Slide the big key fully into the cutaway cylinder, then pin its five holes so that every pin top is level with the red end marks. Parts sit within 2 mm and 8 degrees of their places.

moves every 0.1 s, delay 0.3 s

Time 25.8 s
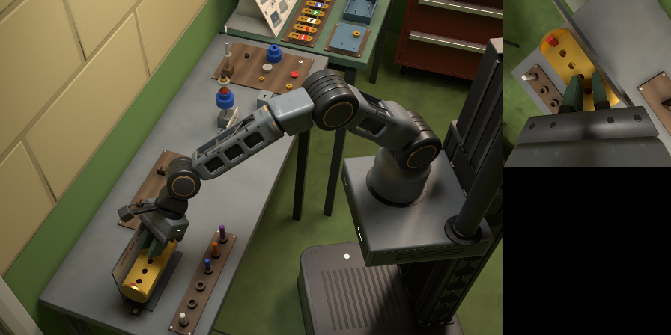C551 R439767406457582462434500575019e536696450

R543502509499493501500
R548511511499492501500
R550516511499492501500
R547516510499493501500
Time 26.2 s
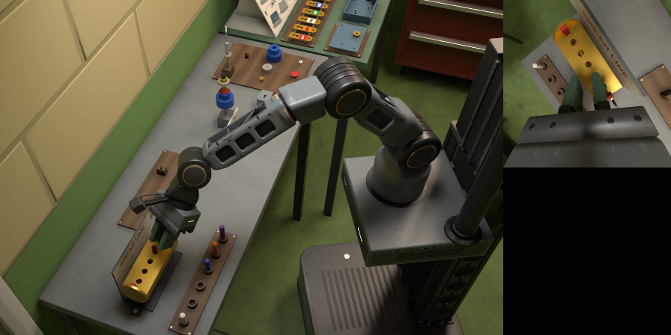C551 R448762407458581460430500572023e541690452

R536512508500495500500
R525509505500496500500
R513505502
hold
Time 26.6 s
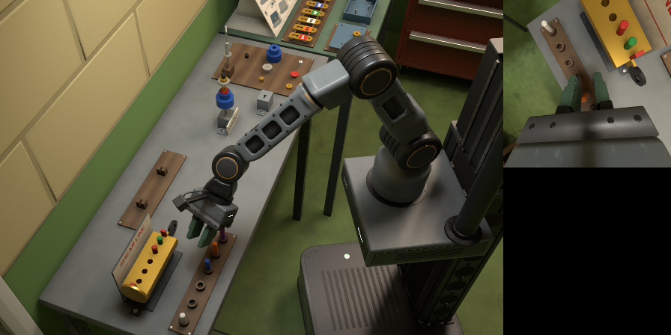C551 R466767411461580455424500565024e553681457

hold
hold
hold
R500506500500500499496
R500513500
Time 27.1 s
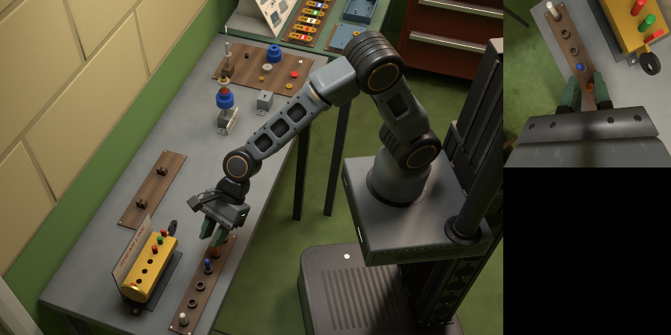C551 R473769413463580453422500562024e556679458

R500516500
R500514500
R500508500
hold
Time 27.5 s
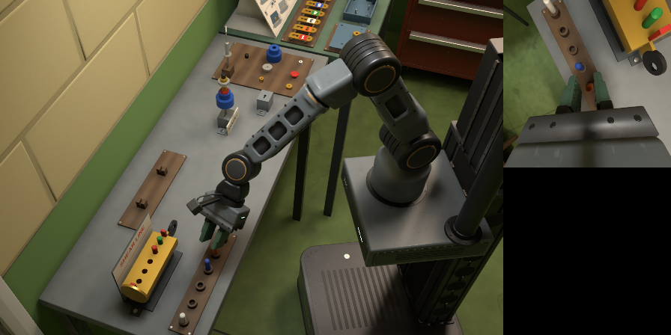C551 R473773413463580453422500562024e555680457

hold
R500500500500500500480
hold
hold
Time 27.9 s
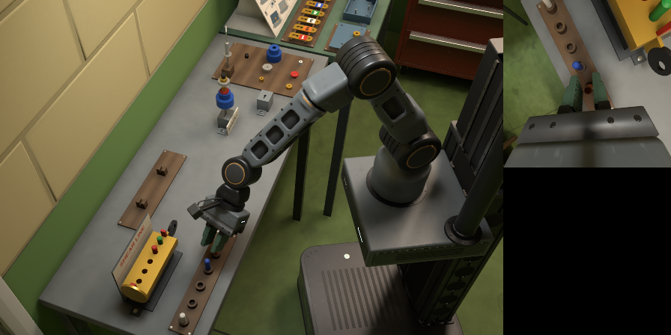C551 R473776413463580453422500562020e553681457

R500501500
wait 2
R500491500
R499481499500501500500
R491468495500503500500
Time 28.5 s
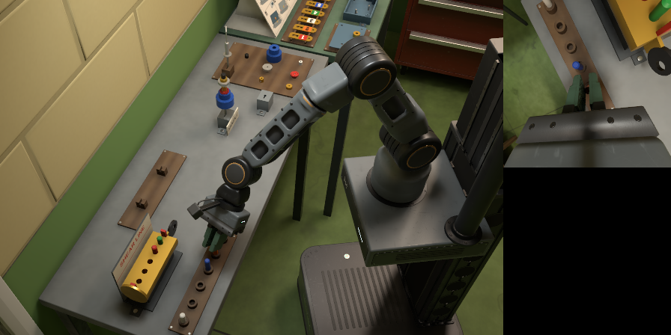C551 R473776413463580453422500562010e553681457

R481463491500504500500
R468468485500505500500
R459477480500506500500
R454484478500507500500
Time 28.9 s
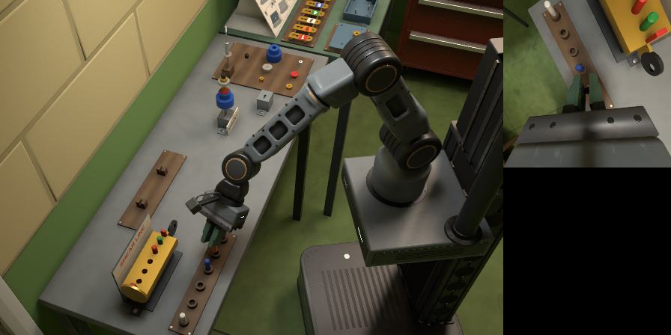C551 R471768412462580454423500564010e556680457

R455487479500507501500
R459493485499506501500
R462499491499504500500
R469505496500503500500
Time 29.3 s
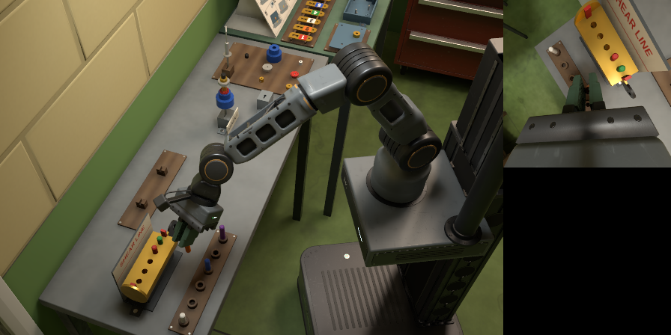C551 R456758404459581458428500570010e549684453

R477506499500502501500
R489504500
hold
hold
